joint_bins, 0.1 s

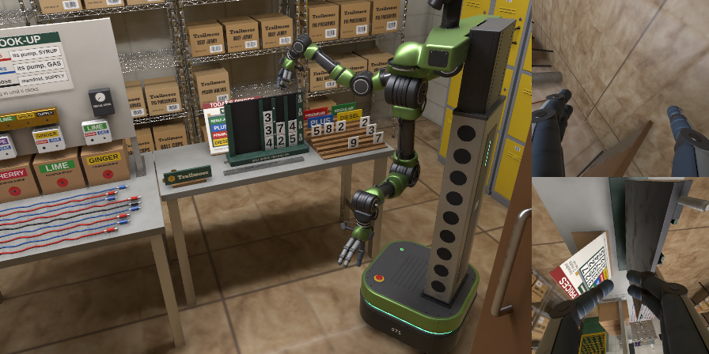R joints -14 65 61 -12 -84 -125, 820 -6 1080, 20 40 -90, -84 55 6, 18, tips 0 -18 145, 12 17 147, -12 17 147. L joints 90 -17 121 0 -107 -1, 86 562 693, 1 59 -81, -2 -81 -59, 126, tips 0 75 145, 12 -74 147, -12 -74 147. Torso joints 501. Base. Camera -478 1674 1760, 56 -66 -49, -78 -62 -6

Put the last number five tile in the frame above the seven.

135 118 138 134 128 122 35 128 128 128 128 128 128 128 128 128 128 128 128 128 128 128 255 128 128 128 128 128 128 128 128 128 128 128 128 128
